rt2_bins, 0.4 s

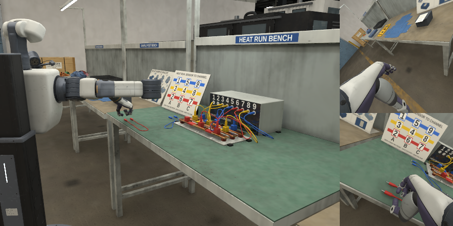R 415 -390 856, 22 11 -97, 47 -88 0, 6, tips 17 32 107, 18 62 108, 6 43 74, -10 40 66, -22 39 59. L 582 128 1003, 0 0 -100, -100 0 0, 96, tips 15 12 123, 21 -106 124, 4 -106 125, -13 -107 122, -28 -104 102. Base. Camera -1149 -610 1252, 97 -3 -23, -3 -100 0

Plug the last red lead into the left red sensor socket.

0 146 126 104 128 128 132 240 128 128 128 128 128 128 128 128 128 128 128 128 128 128 128 128 128 128 128 128 128 0 128 128 128 128 128 128 128 128 128 128 128 128 128 128 128 128 128 128
